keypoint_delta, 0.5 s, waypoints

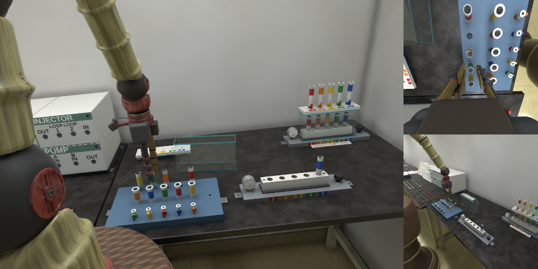R -202 455 726, 0 100 1, 6 1 -100, 30. Base. Camera 1352, -4 43 90, 100 9 0

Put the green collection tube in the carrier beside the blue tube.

R501505500500501478497501524 B500500500
